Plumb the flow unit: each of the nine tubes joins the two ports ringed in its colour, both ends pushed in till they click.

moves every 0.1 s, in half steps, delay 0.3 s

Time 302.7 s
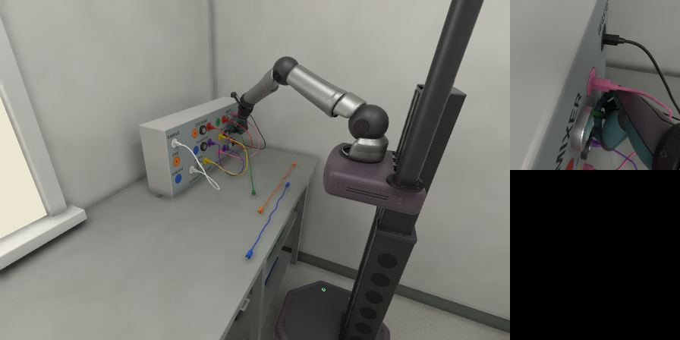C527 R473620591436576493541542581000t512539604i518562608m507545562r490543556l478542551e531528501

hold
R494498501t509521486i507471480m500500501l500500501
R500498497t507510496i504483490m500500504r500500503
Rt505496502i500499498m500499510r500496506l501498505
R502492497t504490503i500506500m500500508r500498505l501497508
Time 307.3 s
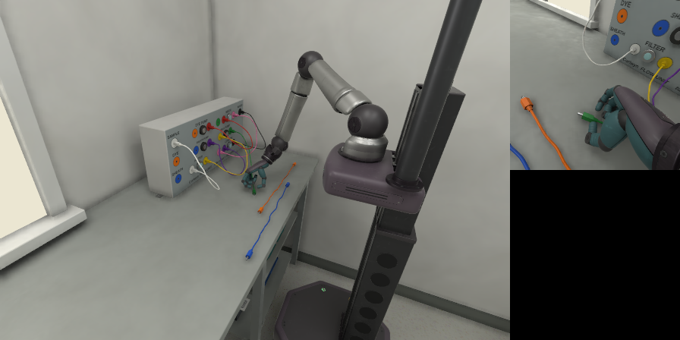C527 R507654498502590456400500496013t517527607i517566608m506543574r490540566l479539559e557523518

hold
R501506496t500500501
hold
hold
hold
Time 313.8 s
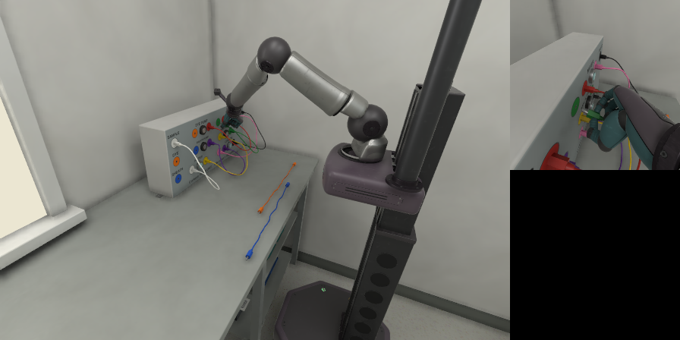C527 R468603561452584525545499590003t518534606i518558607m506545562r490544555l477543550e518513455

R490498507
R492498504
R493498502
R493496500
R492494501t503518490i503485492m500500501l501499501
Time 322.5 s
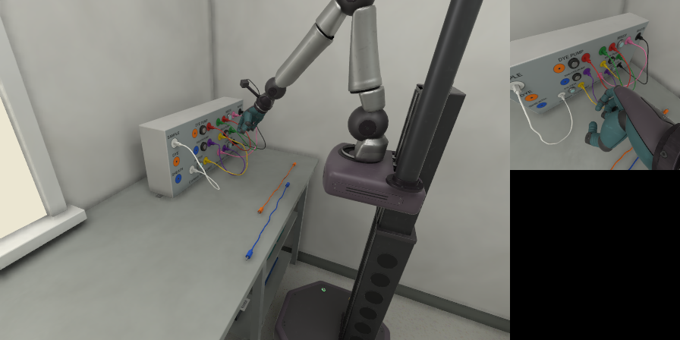C527 R490590496457585470474520594013t517527607i517567608m506543574r490540566l479539559e569474455

R538570343506446499500e444516465
R539570344509446502500e430522457
R540570347511444506500e417532448
R541570348511446508500
R538572349512446511500
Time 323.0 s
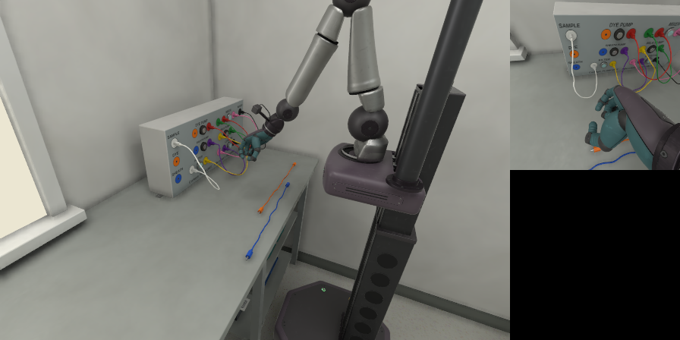C527 R498605462473587459439518577013t517527607i517567608m506543574r490540566l479539559e565475453

R533578352510450513500
R526590359510456513500
R516606372509464512500
R507618388507474510500e393644380
R499616412504484508500e415640396
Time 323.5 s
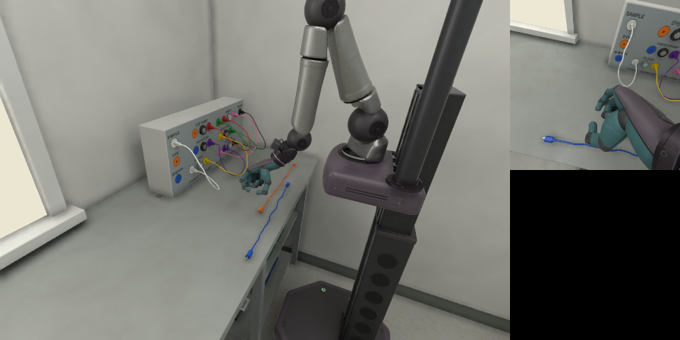C527 R506620430484589458413507549013t517527607i517567608m506543574r490540566l479539559e546484439

R497598438e440616423
R495568464e465578454
R498536483
hold
hold
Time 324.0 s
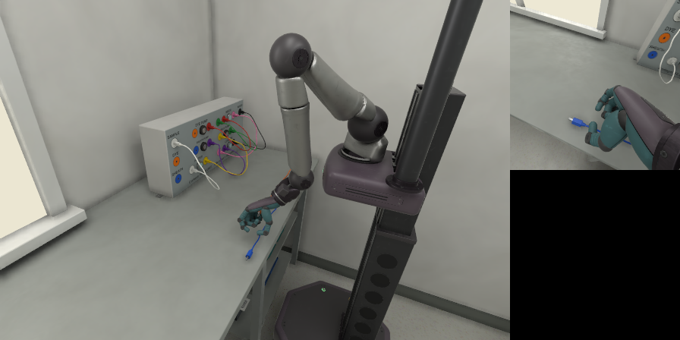C527 R506643410485590459406500535013t517527607i517567608m506543574r490540566l479539559e525511416

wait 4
R502496501
hold
hold
hold
R502516494
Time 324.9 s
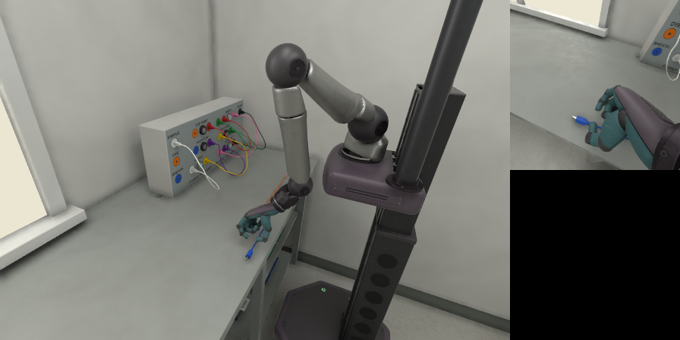C527 R506646408485590459407500536013t517527607i517567608m506543574r490540566l479539559e523516414

R501532486
R498548479499498502500
R498550476
R497548478
R497540480500500500500
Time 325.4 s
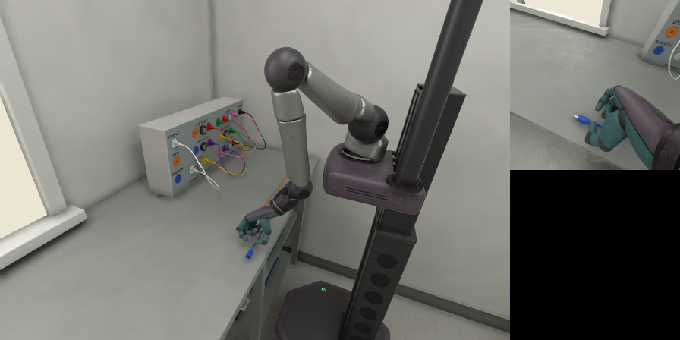C527 R506649407485590459407500536013t517527607i517567608m506543574r490540566l479539559e522518413

R498526489
hold
R501506498
hold
hold
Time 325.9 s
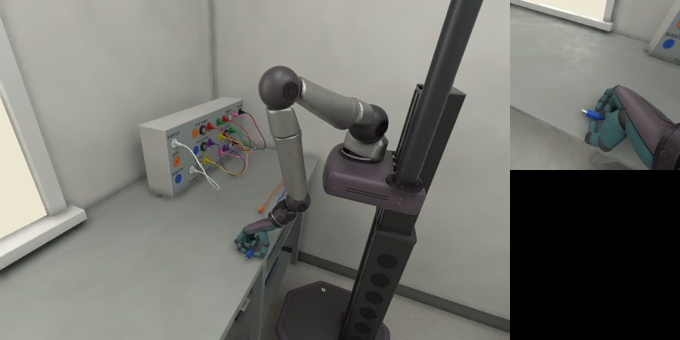C527 R505657403485590459406500535013t517527606i517566608m506543574r490540566l479539559e519528409

Rt500504501i500495501
hold
hold
Rt500503500i501495500
hold
Rt499498500i500498500
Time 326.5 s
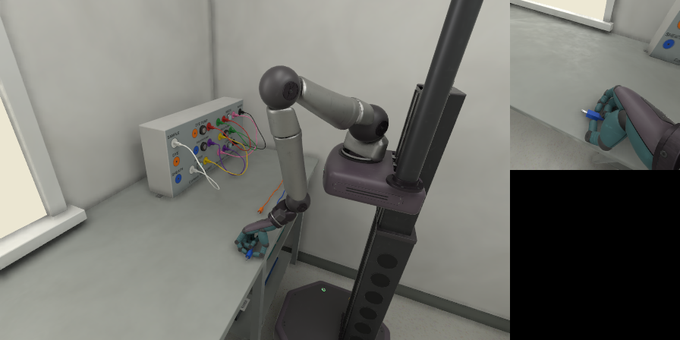C527 R504657403485590459406500535008t518530606i518563608m506543574r490540566l479539559e519528409

Rt500509496i501491495m500500499r500500499l500500499
Rt502520490i504482488m500500497r500500497l501500497
Rt503528483i506476482m500500497
Rt503526484i505478485m500500497r500500497
Rt503527483i506476484m500500497r500500497l501500498
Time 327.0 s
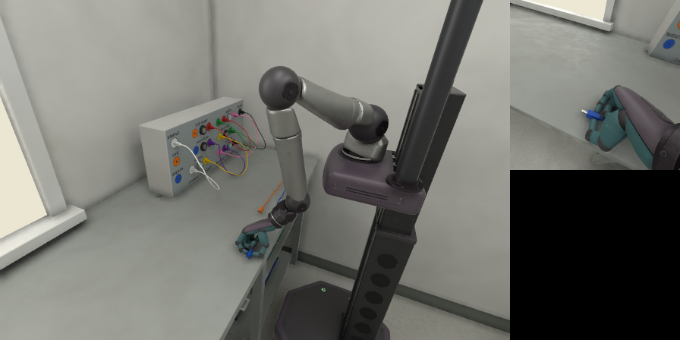C527 R504658403485590459406500535004t519532605i518559606m506543573r490540566l478539559e519528409

Rm500500497l500500498
Rm500500497r500500497l500500498
Rm500500497r500500497l500500498
hold
Ri506475482m500500497r500501498l500501498
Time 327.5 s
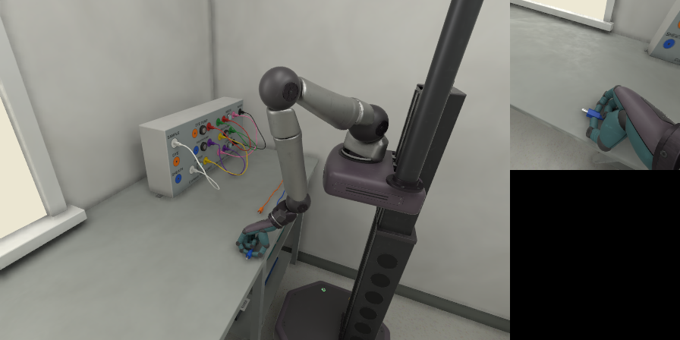C527 R505658403485590459406500535001t519535605i519558606m507543568r490540561l479539555e519528409

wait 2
Rm500501499r500501499l500501499
hold
R502490501497500500500
R502464501490500503500t502525482m500501499r499501499l500501499
R499424502482502507500e513438532
R495380504474506511500t502522485i505477484e527400550
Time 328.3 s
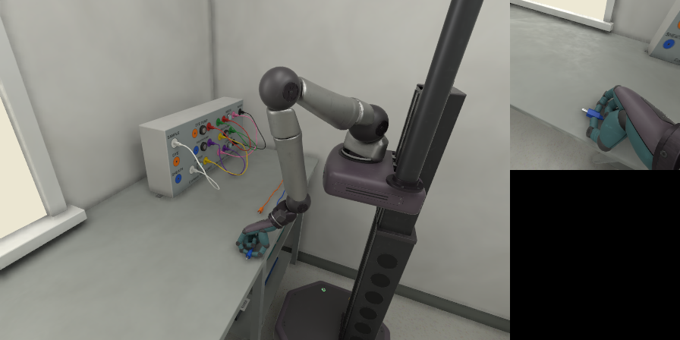C527 R505658403484590459406500535001t519535605i518559606m507544563r490541557l478541552e519528409

R488350503473512512500t501518489i504480488m500501498r500501498l500501499e551368558
R480334503474520511500t501514492i503484491l500501498e580348563
R470330503480526510500t501515491i503483491m500500499r500501499l500500499e611338558
R464330505484532508500t502518488i503481488m500500501r500501500e642342554
R459330504487536508500t503521486i504479486l501499501
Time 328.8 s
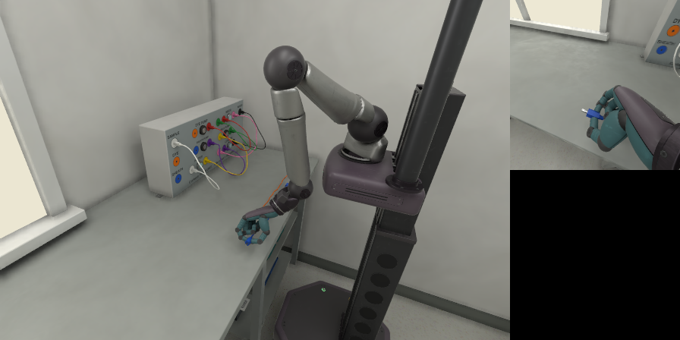C527 R503641403479583449407500538002t518535606i519559607m507545562r490542556l478542551e523514416

R458330503488538509500t502518489i503482489
R458330503488538509500t502513492i502486492
R456330502487538510500t502512493i503487493
R456330502487538510500t502514491i502485491
R456330502489540512500t502513492i503486493
